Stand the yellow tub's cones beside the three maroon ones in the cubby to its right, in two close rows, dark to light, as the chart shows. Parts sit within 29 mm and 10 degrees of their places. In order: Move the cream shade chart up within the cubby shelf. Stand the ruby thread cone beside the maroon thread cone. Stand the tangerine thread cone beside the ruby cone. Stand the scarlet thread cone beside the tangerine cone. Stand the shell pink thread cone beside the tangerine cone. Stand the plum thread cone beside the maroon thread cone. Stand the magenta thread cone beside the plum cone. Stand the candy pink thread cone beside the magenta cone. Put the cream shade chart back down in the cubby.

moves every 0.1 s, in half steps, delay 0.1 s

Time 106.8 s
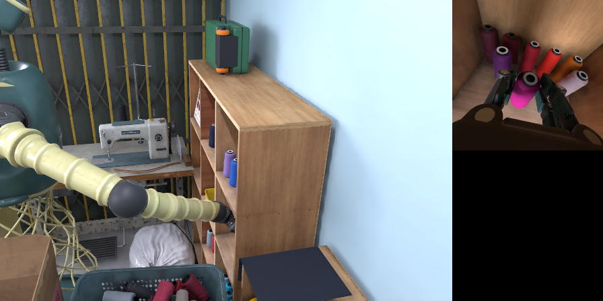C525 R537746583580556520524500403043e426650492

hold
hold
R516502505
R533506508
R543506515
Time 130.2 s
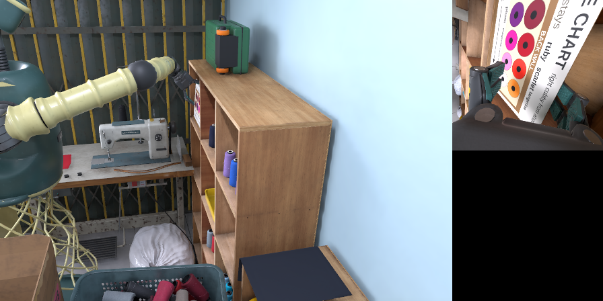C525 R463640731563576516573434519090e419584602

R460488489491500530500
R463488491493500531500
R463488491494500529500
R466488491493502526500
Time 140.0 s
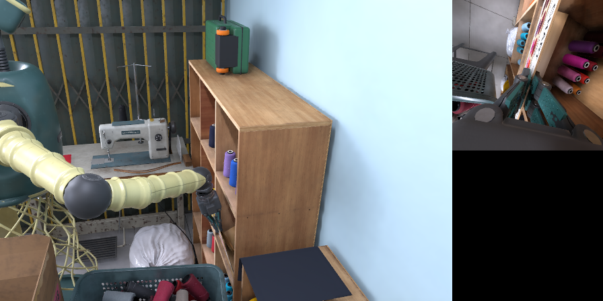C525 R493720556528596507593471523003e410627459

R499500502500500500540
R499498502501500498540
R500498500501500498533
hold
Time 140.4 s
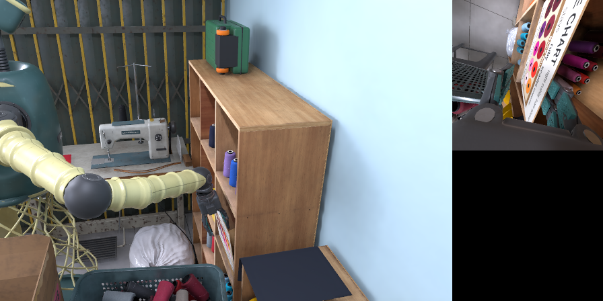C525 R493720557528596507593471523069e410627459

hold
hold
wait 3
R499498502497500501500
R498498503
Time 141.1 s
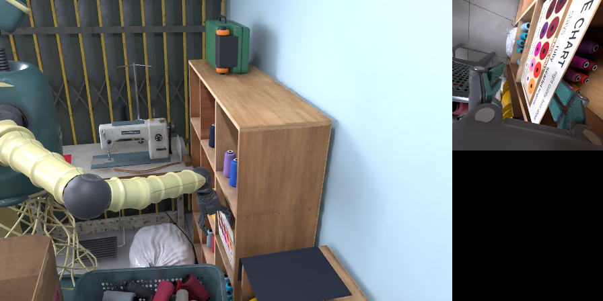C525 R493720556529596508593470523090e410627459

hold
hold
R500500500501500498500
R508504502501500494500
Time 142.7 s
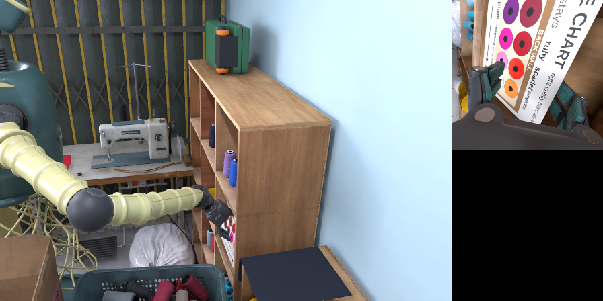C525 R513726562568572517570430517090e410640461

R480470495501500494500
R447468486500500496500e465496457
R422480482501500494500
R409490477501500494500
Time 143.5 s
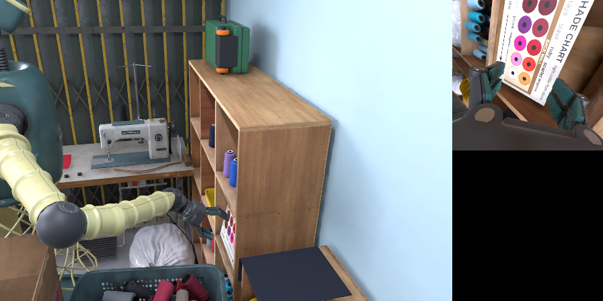C525 R491720556576563519561422515090e395641446

R473500495501500498500
R488500497
hold
hold
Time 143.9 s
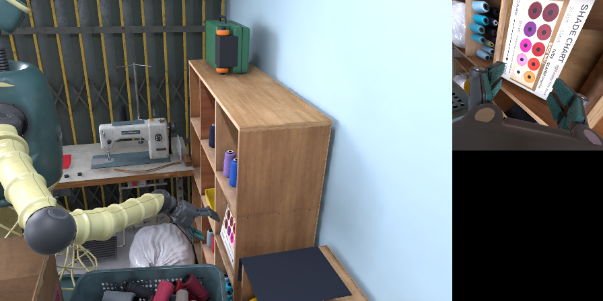C525 R484720554577561519560421514090e391642442

hold
hold
hold
hold
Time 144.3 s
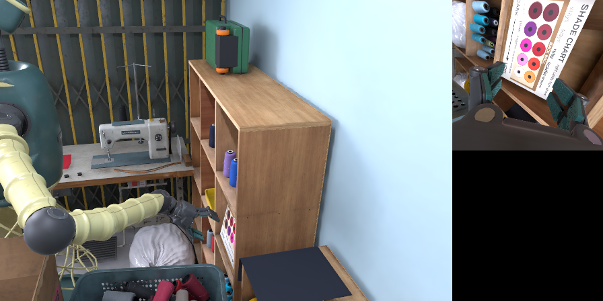C525 R484720554576562519560421515090e391642442

hold
hold
hold
hold
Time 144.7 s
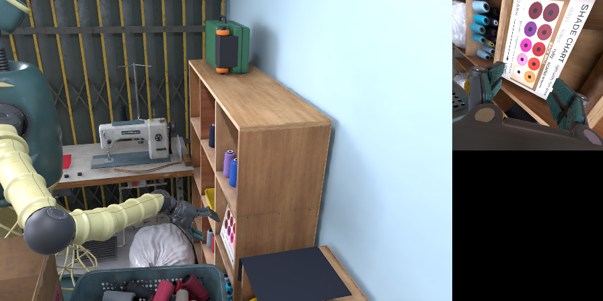C525 R484720554576562519560421515090e391642442

done
